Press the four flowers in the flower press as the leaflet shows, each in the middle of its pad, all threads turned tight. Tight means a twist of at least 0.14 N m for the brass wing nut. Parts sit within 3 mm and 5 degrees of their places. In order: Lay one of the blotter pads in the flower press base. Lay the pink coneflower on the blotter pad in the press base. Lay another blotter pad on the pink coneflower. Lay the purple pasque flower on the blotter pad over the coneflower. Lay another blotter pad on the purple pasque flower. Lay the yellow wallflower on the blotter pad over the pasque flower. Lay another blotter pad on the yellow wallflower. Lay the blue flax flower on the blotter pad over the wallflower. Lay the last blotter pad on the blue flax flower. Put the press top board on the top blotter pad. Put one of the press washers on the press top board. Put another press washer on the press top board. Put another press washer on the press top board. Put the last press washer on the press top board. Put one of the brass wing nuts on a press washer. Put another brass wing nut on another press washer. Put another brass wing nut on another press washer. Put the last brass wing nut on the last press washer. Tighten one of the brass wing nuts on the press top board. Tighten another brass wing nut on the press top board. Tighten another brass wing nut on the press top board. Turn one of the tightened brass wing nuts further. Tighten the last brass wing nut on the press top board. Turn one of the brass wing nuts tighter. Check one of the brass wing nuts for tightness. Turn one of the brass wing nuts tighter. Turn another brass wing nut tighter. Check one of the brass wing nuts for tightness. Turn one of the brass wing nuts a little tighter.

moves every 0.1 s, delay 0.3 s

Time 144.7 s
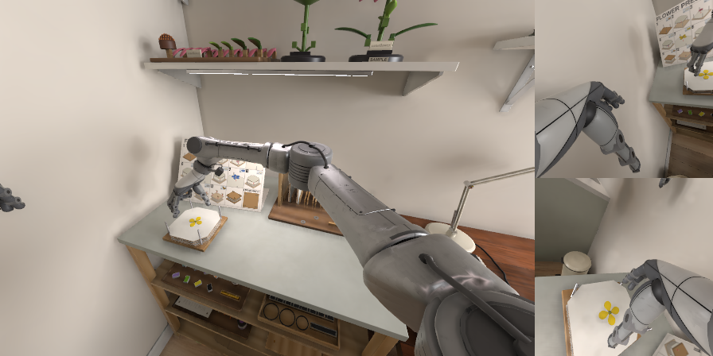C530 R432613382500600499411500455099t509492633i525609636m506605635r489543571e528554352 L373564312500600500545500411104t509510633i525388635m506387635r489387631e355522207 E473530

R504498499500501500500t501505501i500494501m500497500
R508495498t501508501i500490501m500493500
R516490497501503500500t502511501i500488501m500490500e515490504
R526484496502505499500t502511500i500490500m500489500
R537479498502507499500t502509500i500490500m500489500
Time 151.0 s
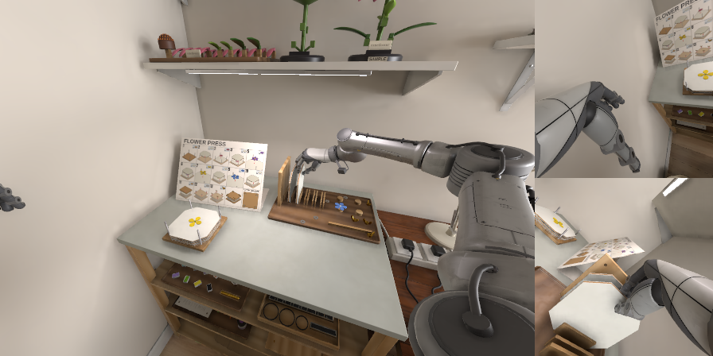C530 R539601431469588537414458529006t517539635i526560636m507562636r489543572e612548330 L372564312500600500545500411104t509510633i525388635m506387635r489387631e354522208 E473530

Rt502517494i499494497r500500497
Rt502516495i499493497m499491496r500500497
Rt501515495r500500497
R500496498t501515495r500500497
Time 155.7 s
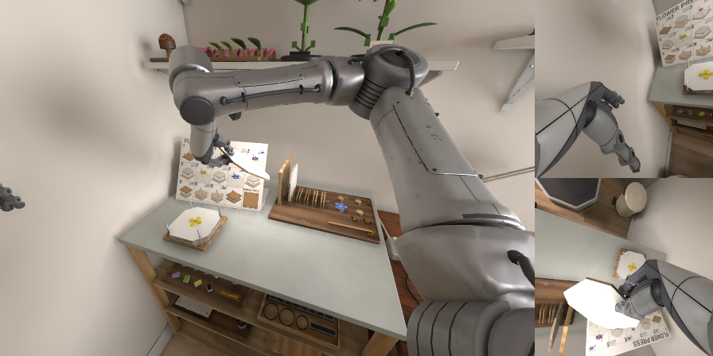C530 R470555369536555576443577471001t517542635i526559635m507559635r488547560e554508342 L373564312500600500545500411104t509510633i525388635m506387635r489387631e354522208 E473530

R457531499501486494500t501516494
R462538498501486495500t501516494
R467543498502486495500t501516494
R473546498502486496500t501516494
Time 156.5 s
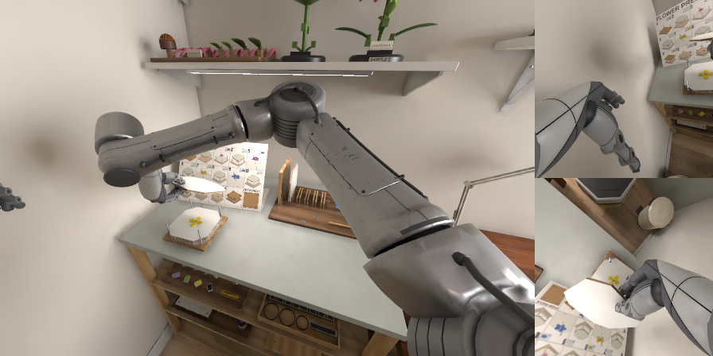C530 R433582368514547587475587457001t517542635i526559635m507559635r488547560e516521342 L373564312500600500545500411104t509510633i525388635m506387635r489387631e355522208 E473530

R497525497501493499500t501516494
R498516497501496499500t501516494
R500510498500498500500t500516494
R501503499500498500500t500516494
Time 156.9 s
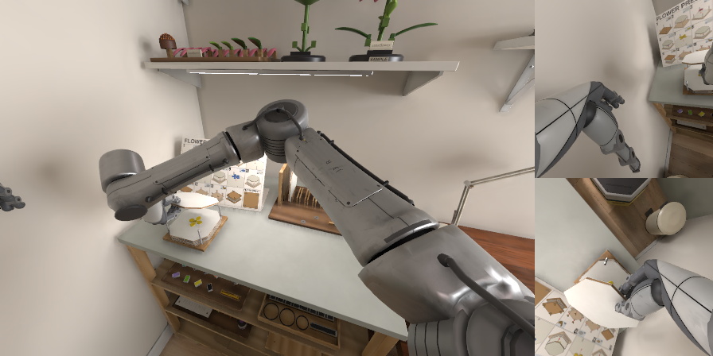C530 R428597367503544590485589456001t517541635i526559635m507559635r488547560e511530343 L373564312500600500545500411104t509510633i525388635m506387635r489387631e355522208 E473530

Rt500516494
R502499500t500516494
Rt500516494
Rt500516494
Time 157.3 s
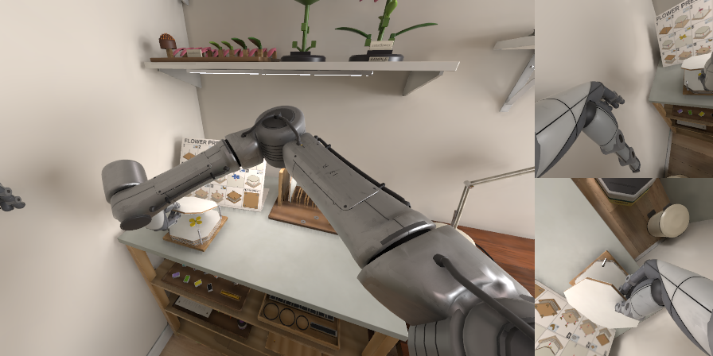C530 R427601366500544590487589456001t517541635i526559635m507559635r488547560e510533343 L373564312500600500545500411104t509510633i525388635m506387635r489387631e355522208 E473530

Rt500516494
Rt500516494
Rt500516494
Rt500516494
Rt500516494
R502499500t500516494
R503499500t500516494
Rt500516494
Rt500516494m500494497
Rt500516494
Rt500516494
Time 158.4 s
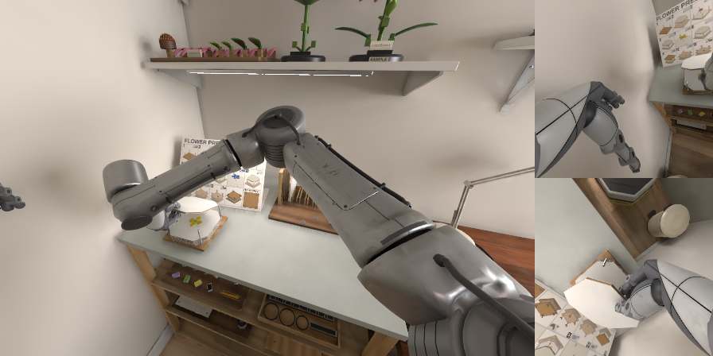C530 R427601366500544590487589456001t517541635i526559635m507559635r488547560e510533343 L373564312500600500545500411104t509510633i525388635m506387635r489387631e355522208 E473530

R502500500501500500500t500516495
R503502500502499500500t500516495m499495498
R503506500502498499500t500516494
R503510500502498499500t500517494
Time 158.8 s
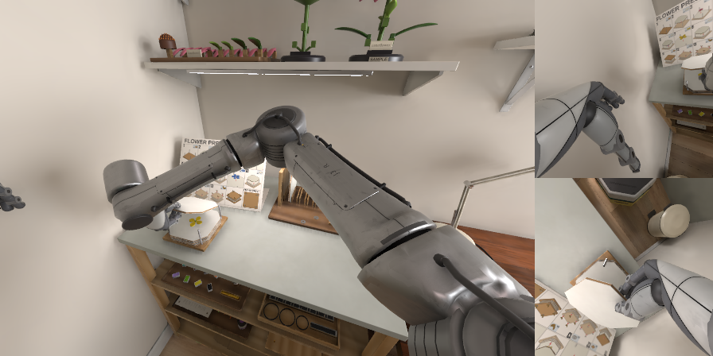C530 R427601366500544590487589456001t517541635i526559635m507559634r488547560e510533343 L373564312500600500545500411104t509510633i525388635m506387635r489387631e355522208 E473530

R503514500503498500500t500517494
R502517499t500516494
R501519499502499499500t500516494
R501520499503500499500t500516494
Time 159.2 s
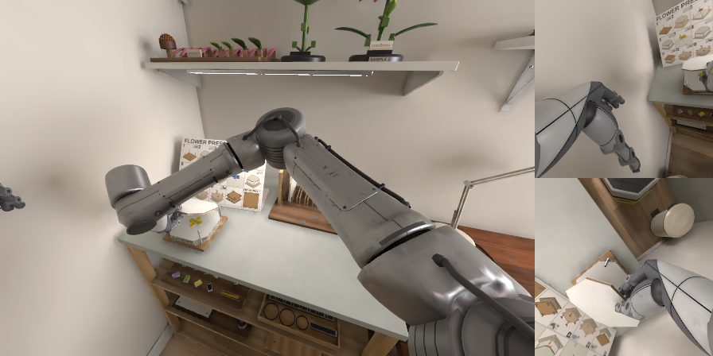C530 R428604367499542591489590459001t517541635i526559635m506559634r488547560e510534344 L373564312500600500545500411104t509510633i525388635m506387635r489387631e355522208 E473530

R502521498505500499500t500516494
R501519498507500498500t499517494
R501518498507500498500t499517494
R501516498507500498500t499516494
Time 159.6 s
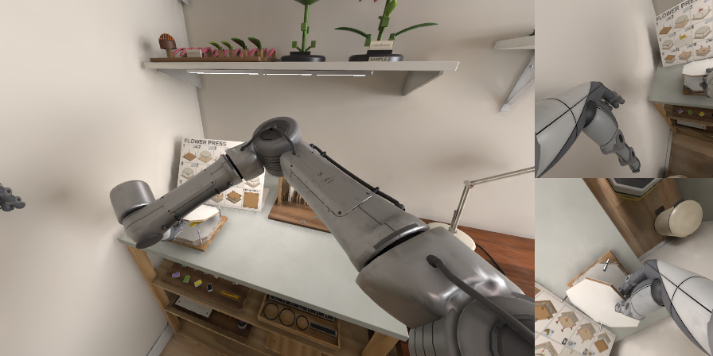C530 R428612367498538592490592462001t517541635i526559635m506559634r488547560e509540344 L373564312500600500545500411104t509510633i525388635m506387635r489387631e355522208 E473530

R501513498506500498500t499516494
R501508499504500499500t499516494
R502505499502499500500t499517494
Rt499517494
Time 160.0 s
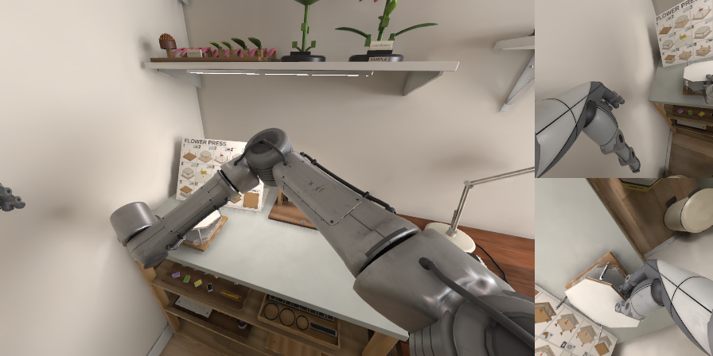C530 R428620366500529596493595471001t517541635i526559635m506559634r488547560e504545342 L373564312500600500545500411104t509510633i525388635m506387635r489387631e355522208 E473530

Rt499517494
R501499499t499516494
Rt499516494
Rt499517494
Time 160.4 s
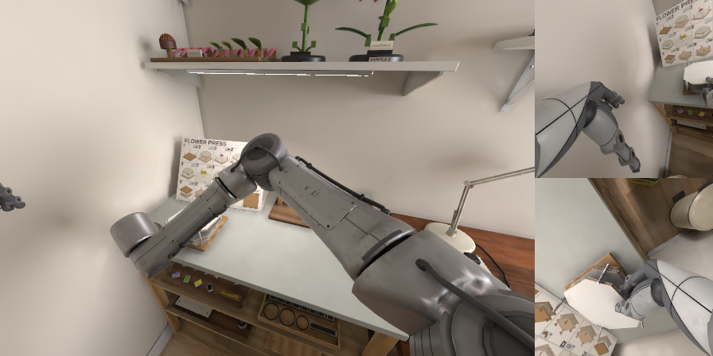C530 R428622366499525597494597475001t517541635i526559635m506559634r488547560e503547342 L373564312500600500545500411104t509510633i525388635m506387635r489387631e355522208 E473530

Rt499513496i499496499m500495498
Rt500505498i499498499m500498499
R502499500499501500500t500499500i500501500m500501500
R502499500495501502500
R501499501491500503500m500501500e508497504
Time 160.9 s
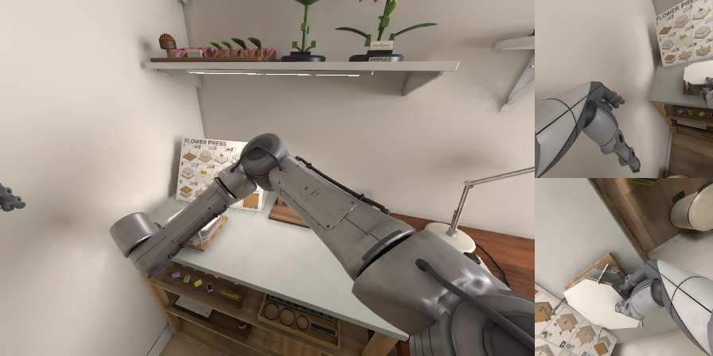C530 R428622366499525597494597475002t517541635i526559635m507559634r488547560e503547342 L373564312500600500545500411104t509510633i525388635m506387635r489387631e355522208 E473530

R502499500488500504500t500499500i500501500m500501500
R501498499487500504500t500498500i500503500m500503500
R500499495489500504500t499494499i500506500m500507500r500499503
R499499492493500503500m500508500r501497506
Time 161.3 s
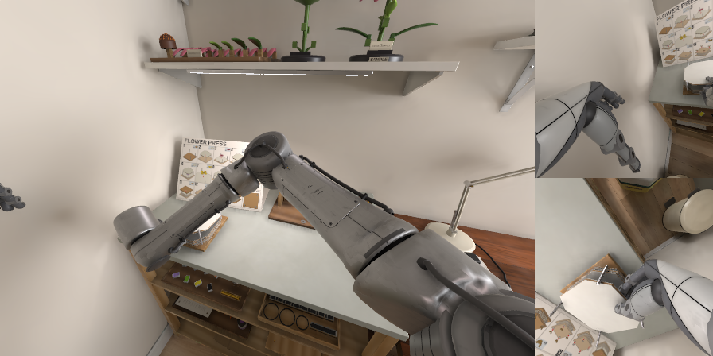C530 R428623366499534594491594466005t517539635i526560635m506561635r488547560e505547343 L373564312500600500545500411104t509510633i525388635m506387635r489387631e355522208 E473530

R498498488t500497499m500504500r501497507
R497496486499500500500t500499500r501498507
R497490486r500499505
R497483488m500499500
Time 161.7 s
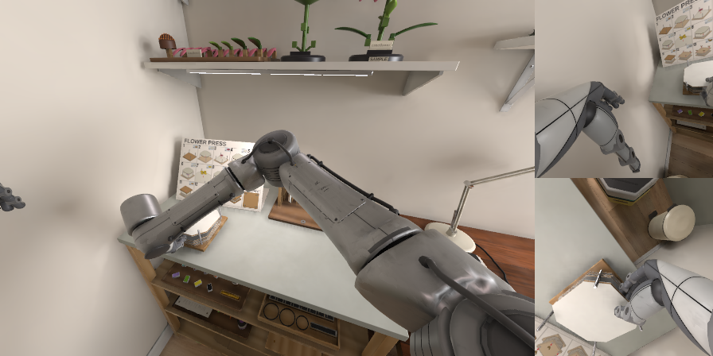C530 R427623364497546589487588454017t516534634i526566635m507568635r489545564e509546345 L373564312500600500545500411104t509510633i525388635m506387635r489387631e355522208 E473530

R498475490r500500502
R499470492t500501500
R500472495
R501480496m500499501
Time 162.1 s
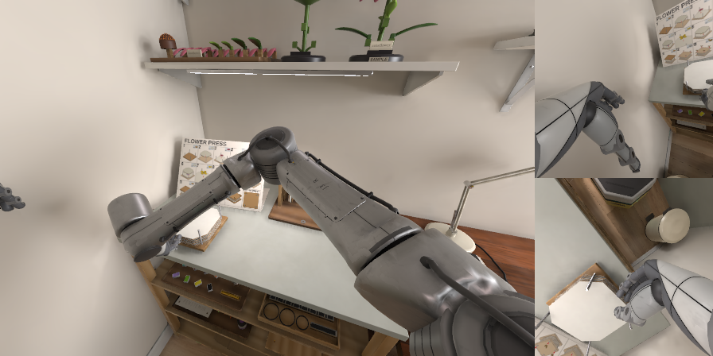C530 R425619358497547588487588453017t516534634i526566635m506568635r489543570e507544344 L373564312500600500545500411104t509510633i525388635m506387635r489387631e355522208 E473530

R501489498
R501496499
hold
hold
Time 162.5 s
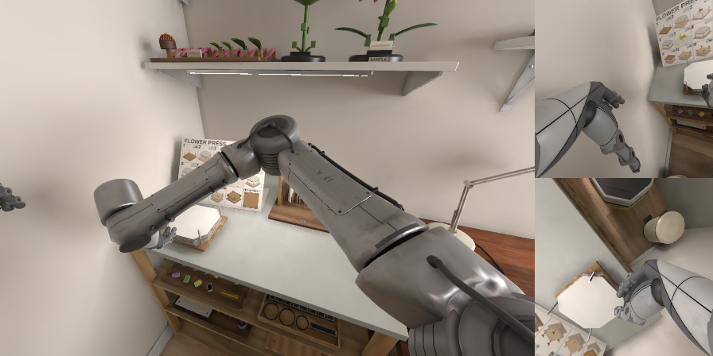C530 R425609356497547588487588454016t516535634i526566635m506567635r490543571e507538343 L373564312500600500545500411104t509510633i525388635m506387635r489387631e355522208 E473530

hold
Rt500499500i500502501
Rt498491502i499512503m500495496
Rt496475502i498528503m499481476
Rt494464500i495536500m500480457
Rt494465497i492533496m500491456
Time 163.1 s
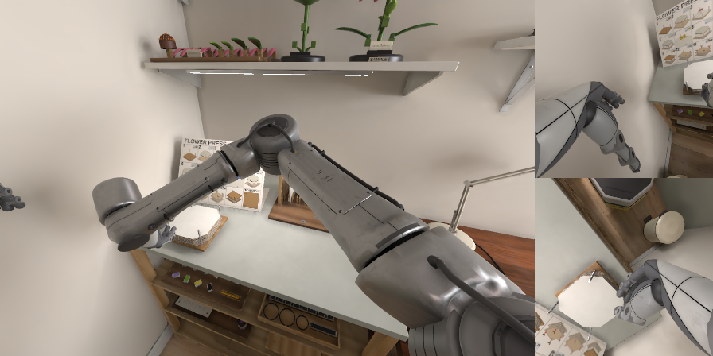C530 R425608356497547588487588454017t516534634i526568636m506566636r490543571e507537343 L373564312500600500545500411104t509510633i525388635m506387635r489387631e355522208 E473530

Rm501498472
Ri495508498m501499489
Ri498502499m501499494
hold
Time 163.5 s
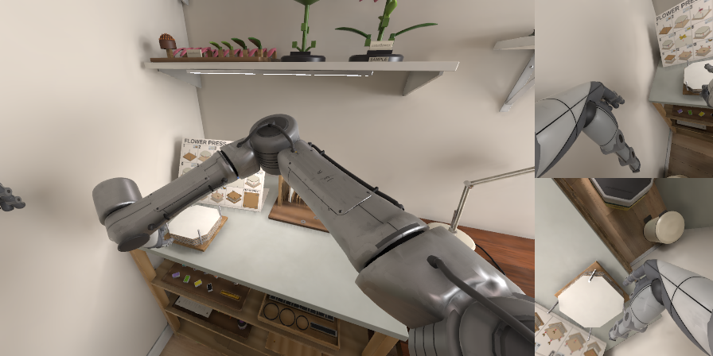C530 R425608356497547588487588454065t510496635i519608636m506547589r490543571e507537343 L373564312500600500545500411104t509510633i525388635m506387635r489387631e355522208 E473530

Rt500499500
hold
hold
hold
R506495501499501501500t501503501i500492502
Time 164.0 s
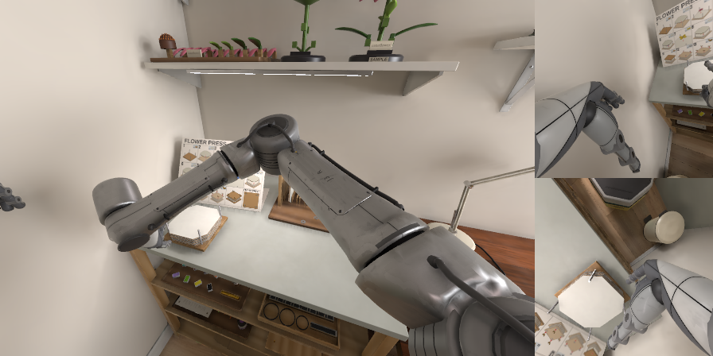C530 R425608356497547588487588454073t509490633i516612634m507547580r490543571e507537343 L373564312500600500545500411104t509510633i525388635m506387635r489387631e355522208 E473530

R513491503498504502500t501506501i500488502
R524484507496508504500t502509501i500486501
R534480510493511506500t502510500i500489499e534488511
R543478514492514507500t502509500i500490496
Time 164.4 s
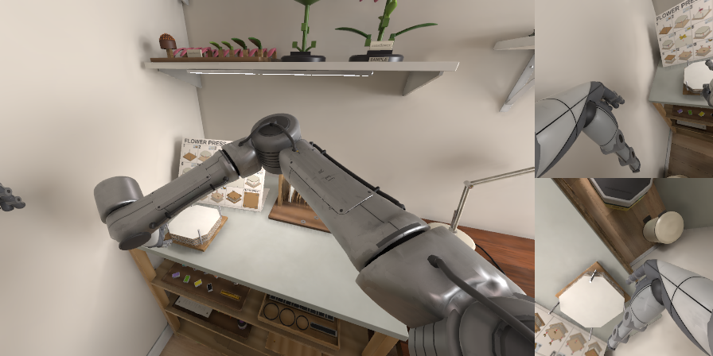C530 R426607357498547588486587453070t509491633i516608635m507547580r490543571e508537343 L373564312500600500545500411104t509510633i525388635m506387635r489387631e355522208 E473530

R549478516491515508500t502509499i500496498
R552481518491516508500t502509495i500496495
R554485519490517508500t501506498i500498499
R555489519490517507500t500505501i501491496m500500498r500500498e557497504
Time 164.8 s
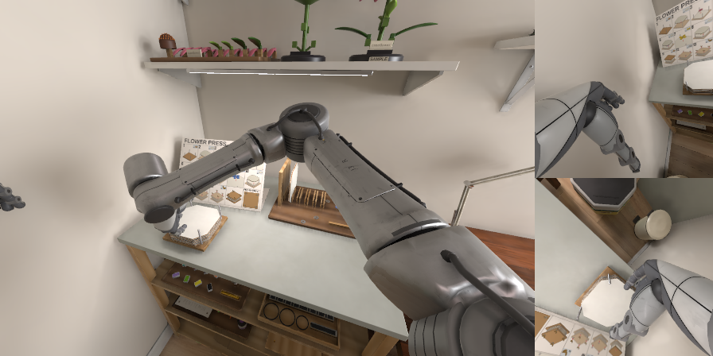C530 R441600361508556583470580449049t511503634i516591633m507547580r490543571e522532348 L373564312500600500545500411104t509510633i525388635m506387635r489387631e355522208 E473530

R555491520490516507500t500501499i500499499m499500500r499500500e558497500
R555493520491516508500t500503498i500499500e558499496
R555495521491516508500t501507497i500498501m500500499r500500499
R556497521490516507500t500500497i499502499m500500501r501500501
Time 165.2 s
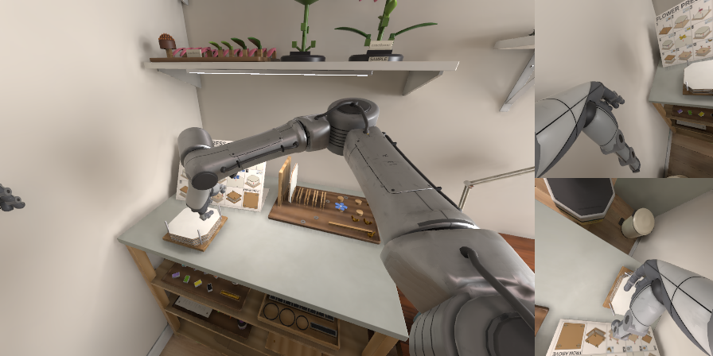C530 R463595369518568571449568448038t512511633i517585630m507547579r489544570e547530351 L373564312500600500545500411104t509510633i525388635m506387635r489387631e354522208 E473530

R556499521490516507500t499500500i500499499m501500500r501500500
R555501521491516508500t499504501i500495499m500500498r500500498
R555502521491516508500t500499500i500501500m500501500r500500501e545503483
R555503520490516507500t500498498i500504500m500500501r500500501e540502482
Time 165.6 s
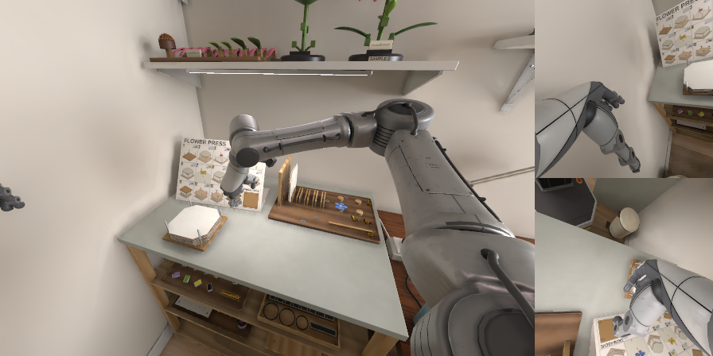C530 R486594377524580555431554453035t513515629i516586630m507547580r489543571e572530348 L373564312500600500545500411104t509510633i525388635m506387635r489387631e354522208 E473530

R555504521490516507500r500500502e536504482
R555506521491516508500e532504482
R554508521491516508500
R554510520490515507500
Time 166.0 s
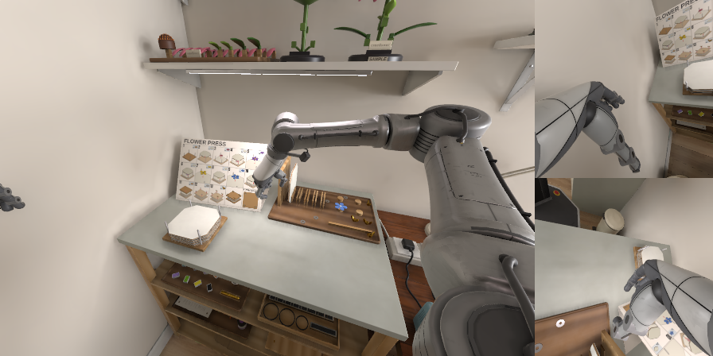C530 R509595385526589538415539464037t513514629i516587630m507547580r490543571e592531340 L372564312500600500545500411104t509510633i525388635m506387635r489387631e354522208 E473530

R554511521490515507500
R554513521491516507500
R554514521491516507500
R553516520490516508500e506508497
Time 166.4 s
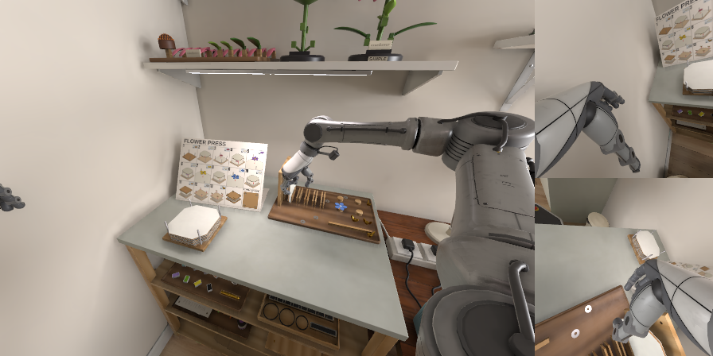C530 R532600394521596519405525480038t513513628i516589629m507547580r489543571e605533332 L372564312500600500545500411104t509510633i525388635m506387635r489387631e354522208 E473530

R551519519490515508500e501508501
R550522519491515507500e498514506
R548524518491515506500e495519509
R544526517492514506500e491521512
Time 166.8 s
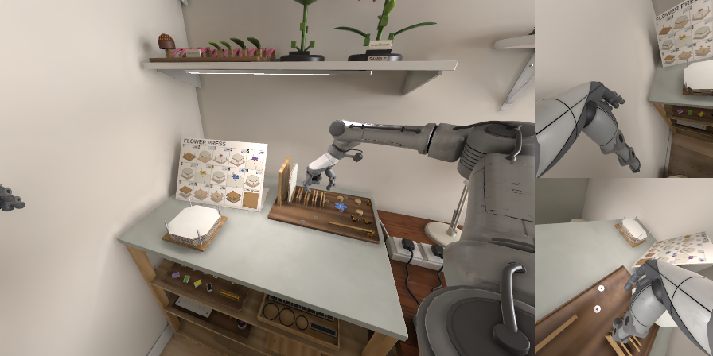C530 R554606402512599500401512501038t513513628i516589629m507547580r489543571e611536328 L372564312500600500545500411104t509510633i525388635m506387635r489387631e354522208 E473530

R539525515492513506500
R530523511494511505500
R521519507495509503500
R514512504497506501500
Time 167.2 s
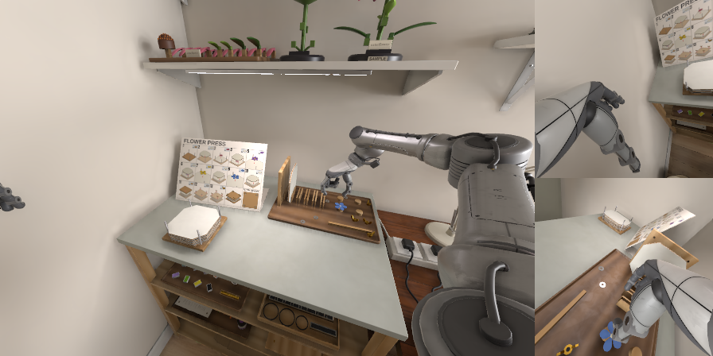C530 R573617409500599486402503520038t513513628i516589629m507547580r489543571e610543331 L372564312500600500545500411104t509510633i525388635m506387635r489387631e354522208 E473530

R508506502499503501500
R502502500500501500500
hold
hold
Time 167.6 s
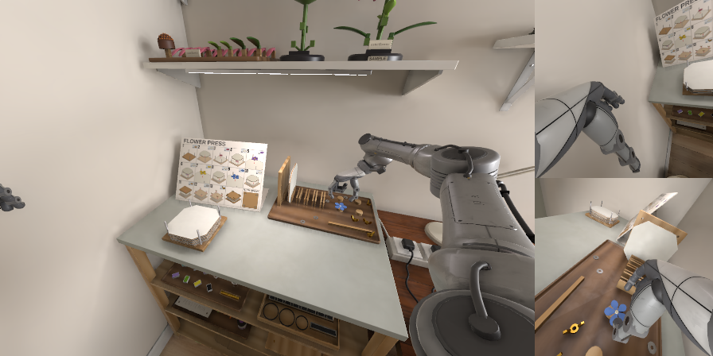C530 R581625412493598479405500531038t513513628i516589629m507547580r489543571e606551335 L372564312500600500545500411104t509510633i525388635m506387635r489387631e354522207 E473530

R500499498500500500500
hold
hold
hold
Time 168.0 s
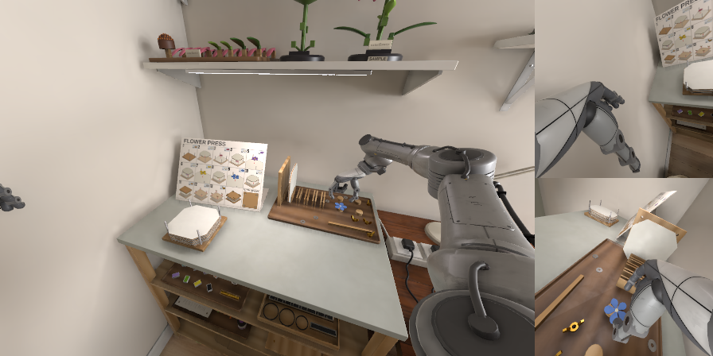C530 R582625412493598479405500532038t513513628i516589629m507547580r489543571e605552335 L372564312500600500545500411104t509510633i525388635m506387635r489387631e354522208 E473530

hold
hold
R498498498
R497498498
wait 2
R500498498
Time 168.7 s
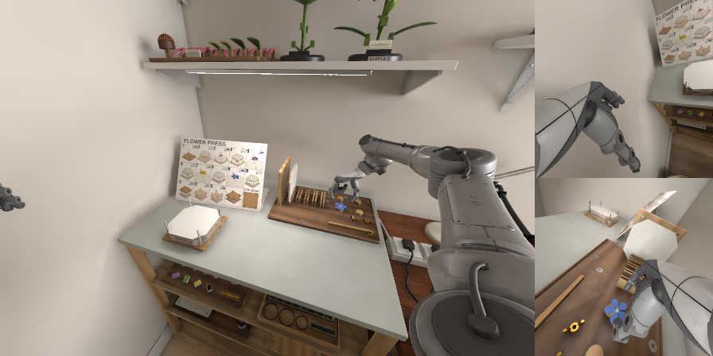C530 R581625412493598479405500532038t513513628i516589629m507547580r489543571e605552335 L372564312500600500545500411104t509510633i525388635m506387635r489387631e354522208 E473530

hold
R500501498
R500505498
R500510498
R501513498
R500514498
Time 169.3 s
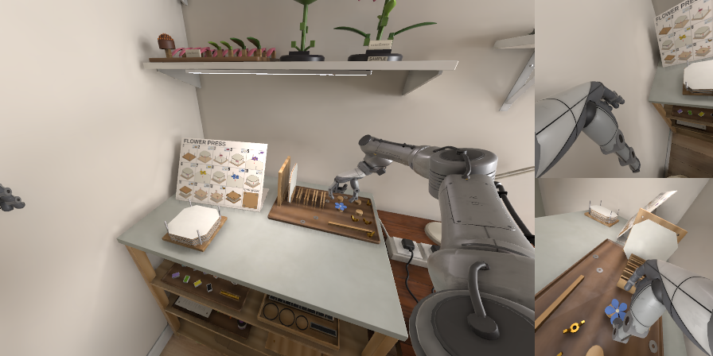C530 R581626412493598479405500532038t513513628i516589629m507547580r489543571e606552335 L372564312500600500545500411104t509510633i525388635m506387635r489387631e354522208 E473530

R500513498
R500510498
R500506498
R499502498
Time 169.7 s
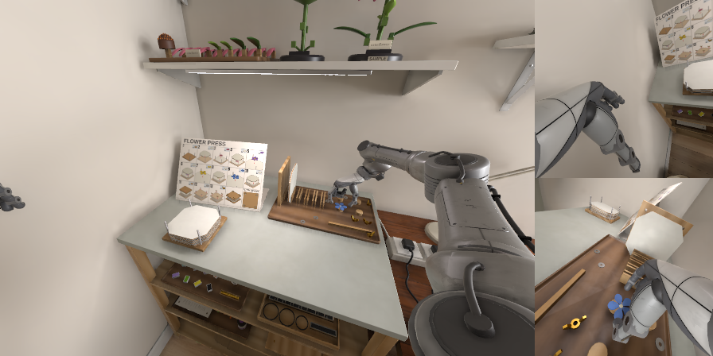C530 R582632412493598479405500532038t513513628i516589629m507547580r489543571e605555336 L372564312500600500545500411104t509510633i525388635m506387635r489387631e354522207 E473530

R499500499
hold
hold
hold
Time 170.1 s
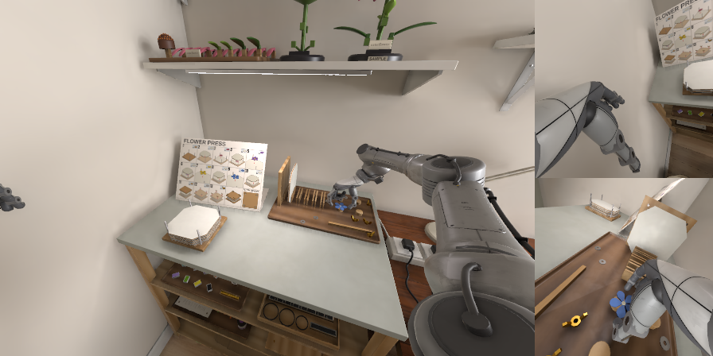C530 R582635412493598479405500532038t513513628i516589629m507547580r489543571e604557336 L372564312500600500545500411104t509510633i525388635m506387635r489387631e354522207 E473530

R500498498t501503497i500497497
Rt501505495i500495495
R500498498501500499500i500495495
Rt501503497i500495497
Rt499500503i500498501
Rt499503503i500495501m500500497r500500497
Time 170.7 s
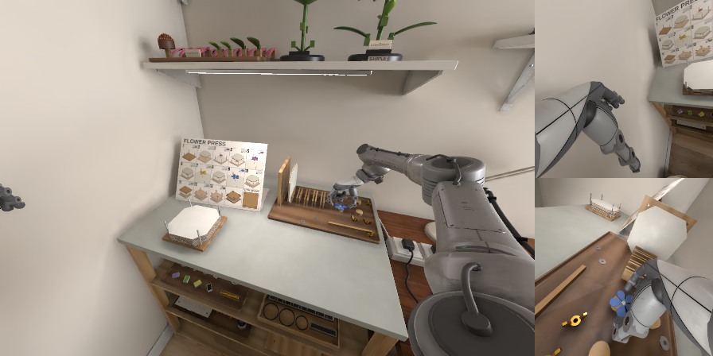C530 R582635412493598479405500532034t514516625i517585627m507547580r489543571e604557336 L372564312500600500545500411104t509510633i525388635m506387635r489387631e354522207 E473530

Rt500505503
Rt500506499i500496498m500500496r500500497
Rt500506498i501496498m500500497r500500497
R500497499t500505498m500500497r500500497
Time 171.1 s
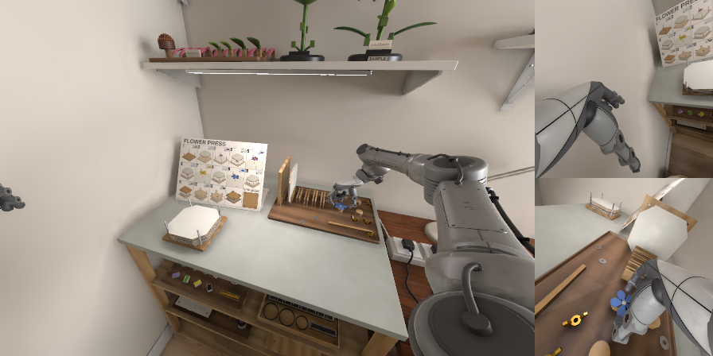C530 R582635412494598480405500532033t514516626i516583626m507547580r489543571e605557336 L372564312500600500545500411104t509510633i525388635m506387635r489387631e354522208 E473530

R500495499t500505499m500500497r500500497
R499492499t500505499m500500497r500500497
R499488498
R500485498t500505499m500500497r500501498
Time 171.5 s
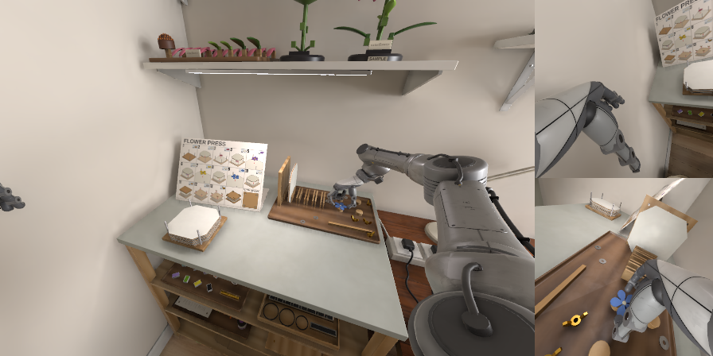C530 R582634412494598480405500532031t514517625i517583625m507547575r489544567e605557336 L372564312500600500545500411104t509510633i525388635m506387635r489387631e354522208 E473530

R500483498
R499483498e499492501
R500486499t500505499m500501499r500501499e497493501
R500490499e497496502
